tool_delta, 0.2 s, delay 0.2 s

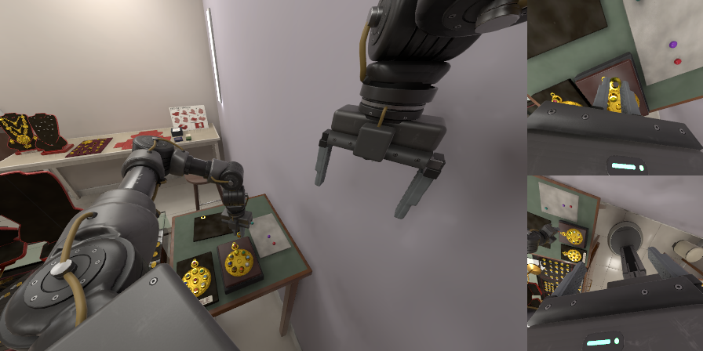R 147 177 216, 0 100 0, 78 0 -62, 110. L -102 614 472, 0 100 0, 97 0 -26, 20. Base. Camera 716, 0 56 83, 100 0 0

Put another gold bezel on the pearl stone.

R501500500 L426554503500500503481 B500500500
